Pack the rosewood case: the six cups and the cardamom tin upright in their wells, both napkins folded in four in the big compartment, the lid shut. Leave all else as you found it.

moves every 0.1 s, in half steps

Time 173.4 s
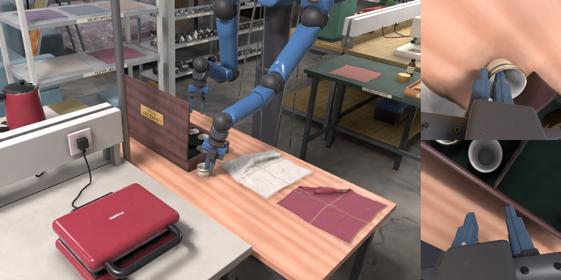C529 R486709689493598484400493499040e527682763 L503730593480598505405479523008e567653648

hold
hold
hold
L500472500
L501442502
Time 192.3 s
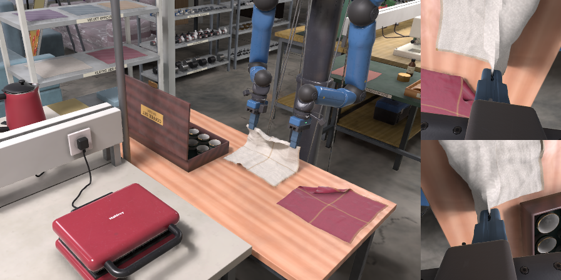C529 R549709648487598487432482429002e560665736 L590708608487598487568518571002e662666664

R452516446504500494500 L450514447504500494500
R456520451505500496500 L454520452506500493500
R459528458507500495500 L459528456506500493500
R463536461508500493500 L463538461506500493500
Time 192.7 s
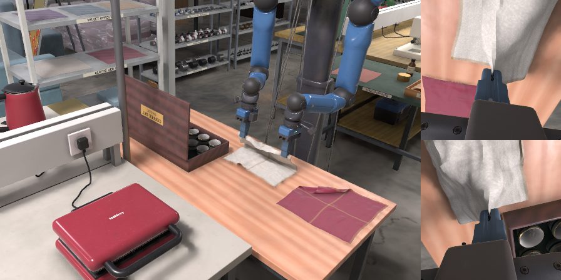C529 R539714638492599492431489428002e561667721 L580714598493599492569511571002e647668653

R468542463508500493500 L467544466506500493500
R473546470507500495500 L471546471509500494500
R478548477507500495500 L477548475509500494500
R482546482504502494500 L484546481504500494500
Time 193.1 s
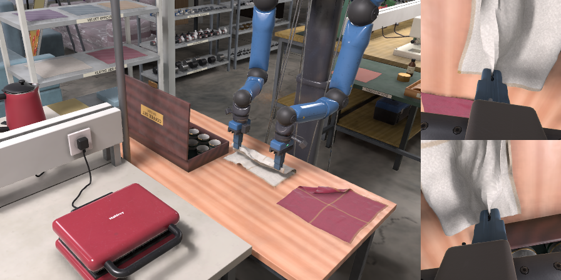C529 R533725631497600497430496428002e558667710 L574725592498600498570503572002e637666645

R486542486503500497500 L486542486503500497500
R490542491503500497500 L490540491503500497500
R493538494503500497528 L495538493501500497528
R497524497 L497524497
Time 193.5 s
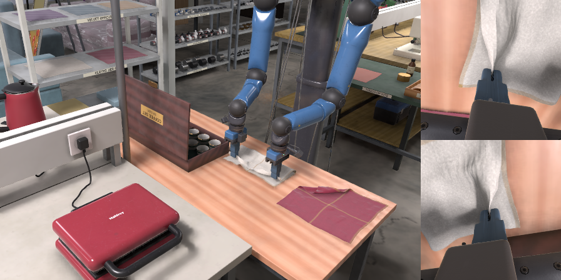C529 R531733629500600500430500428002e556667705 L572733590500600499570500572002e633665641

R499508498 L497508499
L500500500
hold
hold
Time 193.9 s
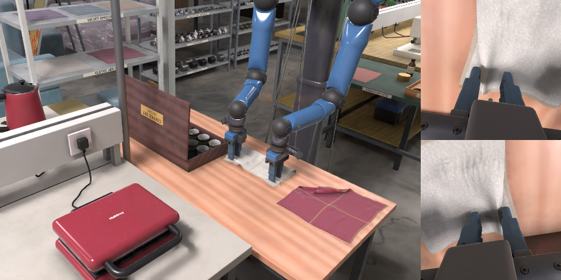C529 R531734629500600500430500428030e556667705 L572734590500600499570501572030e632665641

hold
hold
hold
R500472500 L503470501
R500446500500504500503 L507442508502500499503
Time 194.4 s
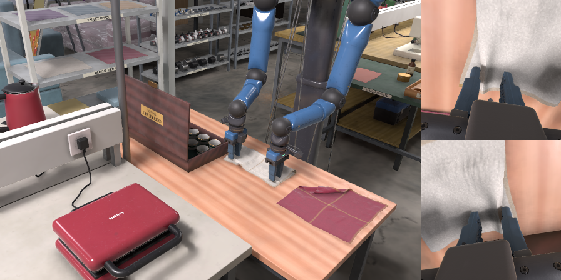C529 R531732629500600500430500428030e556667705 L572732589500600499570501572030e633665641

R499448498500520500500 L529438525
R498462494500536500506 L557446544500500500504
R496470491500548500500 L572456555
R494474491500554500507 L579464561500500500503
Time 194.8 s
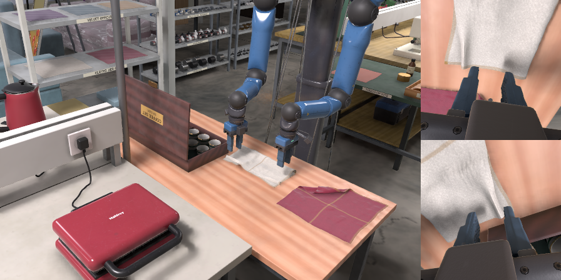C529 R531723628500600499418499443036e556667704 L580720596500600499570501572034e643667650

R496480495500556500500 L581474562
R496484500500556500503 L582482564
R498490505500556500500 L582486564
R500496511500554500503 L582486564502500499503
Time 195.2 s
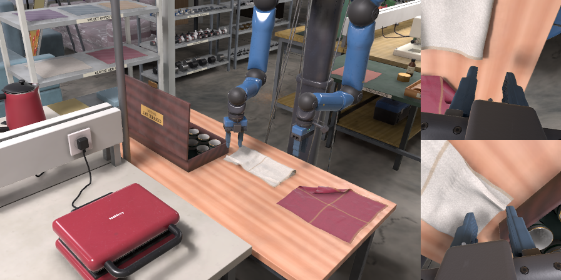C529 R530719627499600500401499488042e556667703 L600715611500600499570501572037e660667664

R502498514500554500500 L581482562
R503498518499556498500 L578480559
R507496527499556498500 L563482550
R510494535500556500500 L547484537
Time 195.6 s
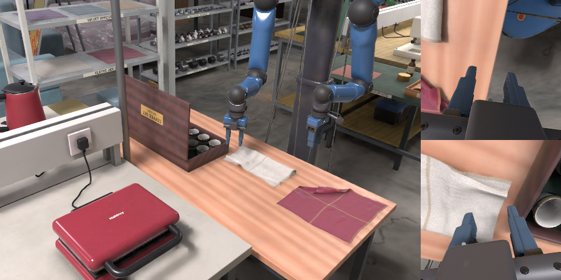C529 R531718632500600499405500530045e557667707 L617710624500600500570501572040e674661679

R509494539500554500500 L525492520
R509494537500552500503 L507498506
R508496531502544499500
R507498523502532499500
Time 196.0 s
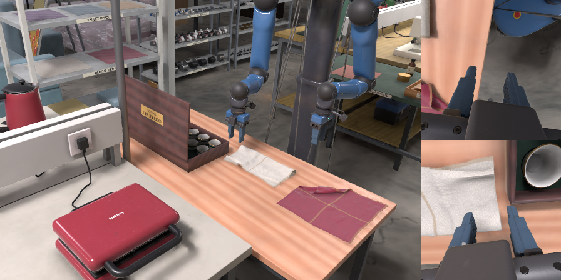C529 R533717640500600500423500564045e560668715 L620709627500600500570500572040e677659682

R503498512500518500500
hold
hold
hold
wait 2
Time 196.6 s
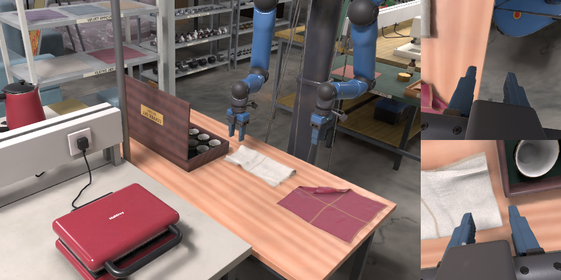C529 R533717641500600500428500570048e560668716 L620709626500600500570500572040e677659682

R504524500499500498500
R507548501497500497500
R508556503496500495500
R508554503496498495500
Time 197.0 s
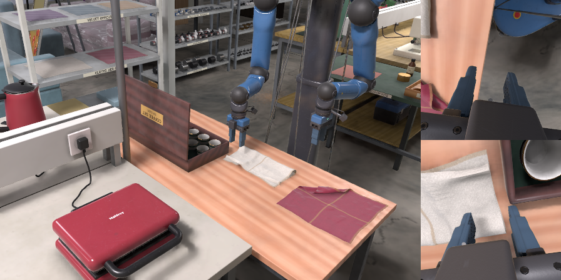C529 R534725641502600498428503570048e561668718 L620709626500600500570500572040e677659682

R506544504
R503532503499500498500
R502524499
R499520498
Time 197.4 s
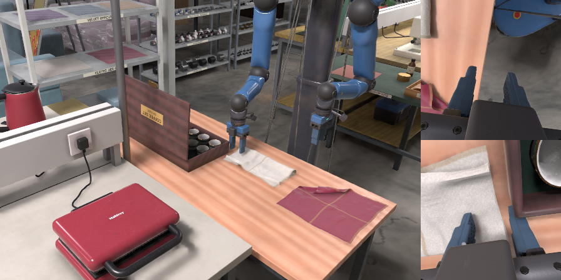C529 R535733642504600497428505569048e561668718 L620709626500600500570500572040e677659682

R500520500
R500518500
R500510500
hold
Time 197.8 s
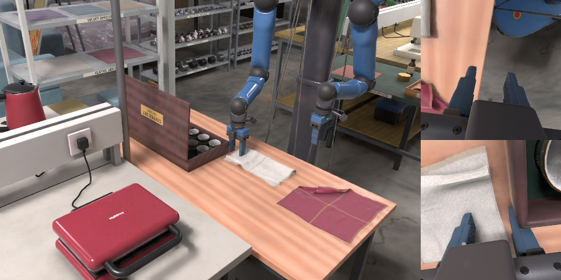C529 R535737642503600497428504569048e561668718 L620709626500600500570500572040e677659682

hold
hold
R505504496500500500460
R508504493499500498460
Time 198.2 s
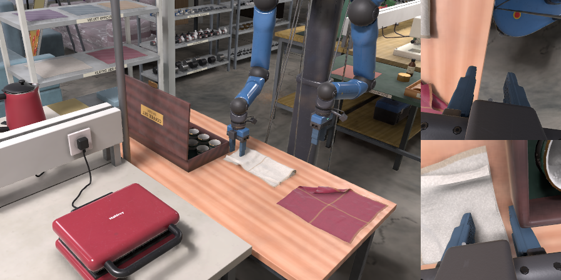C529 R535737642502600498428503569050e561668718 L620709627500600500570500572040e677659682

R513502488499500498460
R517502484497500499460
R516502485497498499460
R513502488499498498490
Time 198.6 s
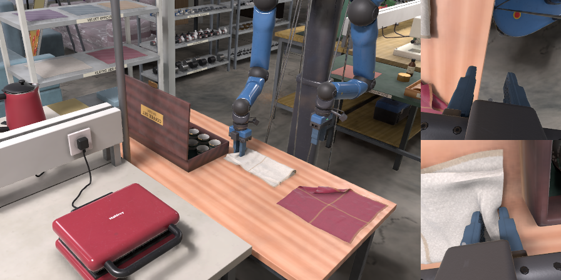C529 R538737639503600497428504569016e560668717 L620709626500600500570500572040e677659682

R508502493499500498490
R502502499499500498494
R500502500500500500494
R499502503500500500490
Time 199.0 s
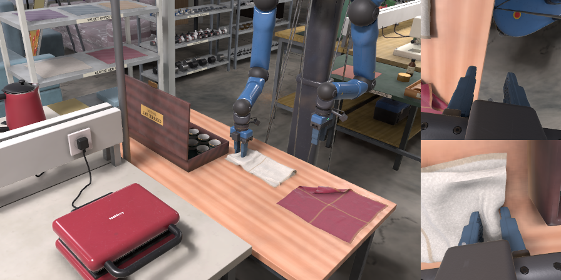C529 R539737638503600497428505569027e560668716 L620709626500600500570500572040e677659682

R499502503500500500490
R498502501500502500493
R500502500500500500492 L500500500
R500502500500500500491
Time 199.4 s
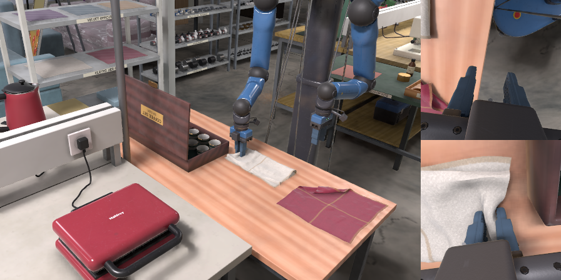C529 R539737638504600496428505569012e560668716 L620709627500600500570500572040e677659682

R498502501500500500491
R498502501501500502494
R498502501501500502494
R499502503500500500494
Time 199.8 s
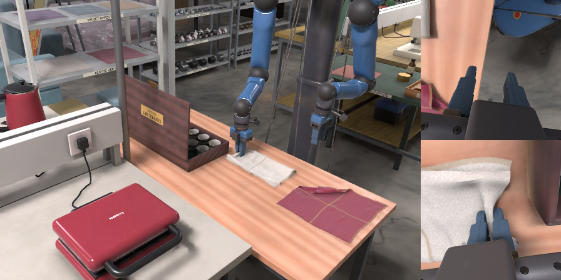C529 R539737638503600496428505569011e560668716 L620709627500600500570500572040e677659682

hold
hold
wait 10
R508478493506500504500
R517454484507500508500
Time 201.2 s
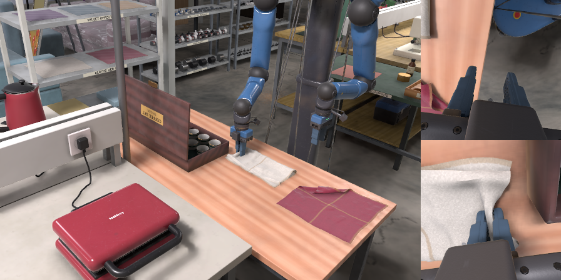C529 R539735638502600498428503569011e560668716 L620709627500600500570500572040e677659682

R524442475504500505500
R528442474
R533444469
R536444466
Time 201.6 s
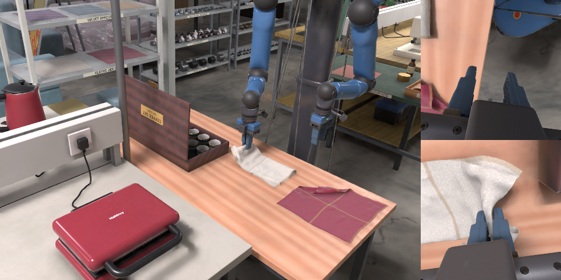C529 R546722632500600499428500569011e559668711 L620709626500600500570500572040e677659682

R541448462
R542452459
R540458460
R534466467
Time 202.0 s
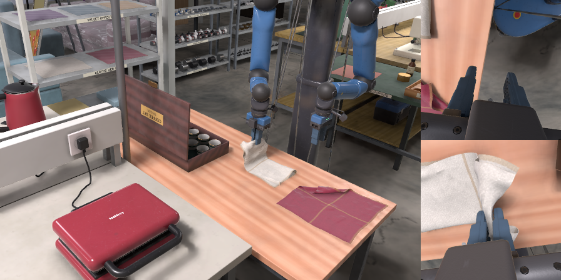C529 R554712623500600500428500569011e559667702 L620709626500600500570500572040e677659682

R521482483
R507494495
hold
hold
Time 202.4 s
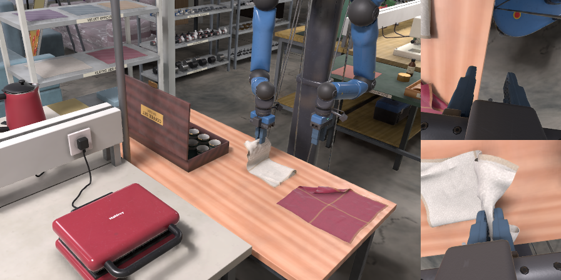C529 R557709621500600500428500569011e559666700 L620709626500600500570500572040e677659682

hold
hold
R518504482 L500498500500484500500
R538510465 L498496501500464500500
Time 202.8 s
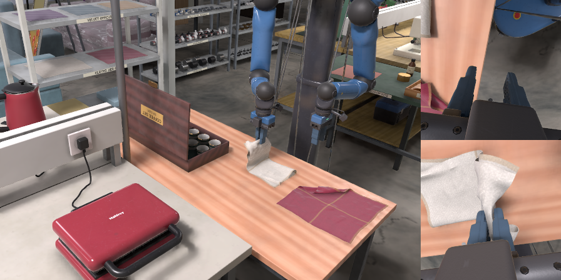C529 R559710620500600500428500569011e559666698 L620709627500600500566500575040e677659682

R545512456 L498496501500452500500
R548516454 L498496501500444500500
R545522458503500501500 L498494501500442500500
R541528462503500503500 L498494501500442500500
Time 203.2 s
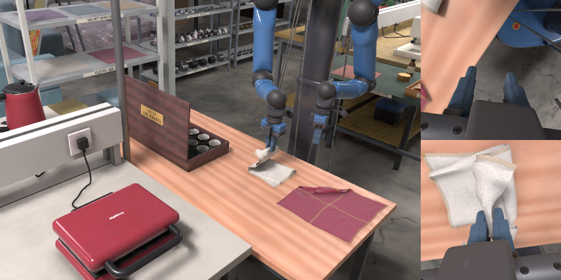C529 R569714610499600501428499569011e562664689 L619708627500600500531500595040e677659681

R536534466505500507500 L497494503500440500500
R531538470507500508500 L497494503500442500500
R526540474507500506500 L498496501500452500500
R523542478505500507500 L498498501500464500500
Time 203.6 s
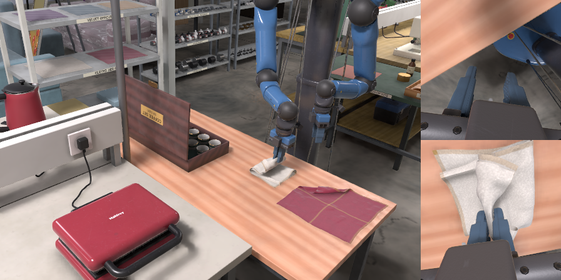C529 R576722603494600506428492569011e566660678 L619707627500600500489500599040e677659680

R517540484505500507500 L498498501500482500500
R513536488505500507500 L500498500
R510536492505500507500
R508534493504500505519 L500500500500500500500
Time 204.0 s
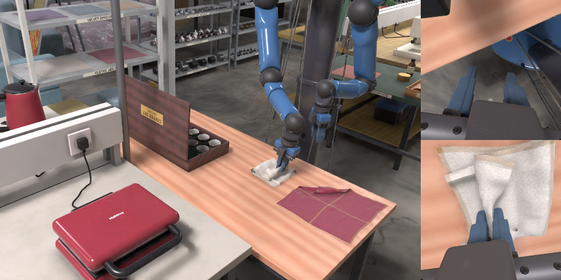C529 R579731600489599511429485568011e569655670 L619707627500600500481501598040e677659680

R505522496
R502508499 L500500500
R500502500500500500500
hold
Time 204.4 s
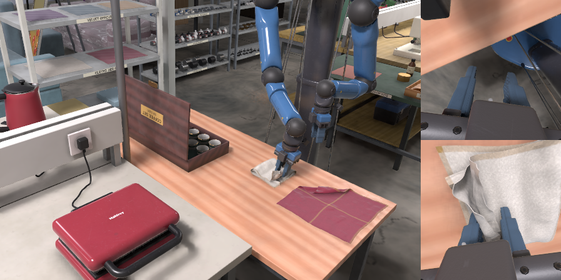C529 R580734599488599512429483568030e570653668 L619707627500600500481501598040e677659680

R500498500
hold
hold
hold
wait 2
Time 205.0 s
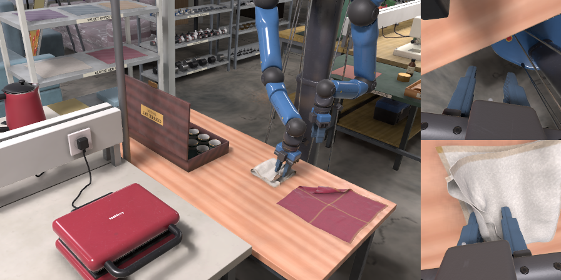C529 R580734599488599512429483568030e570653668 L619707627500600500481501598040e677659680

R502470499
R502440499500500500505
R482430514496500495500
R457436537492500490511
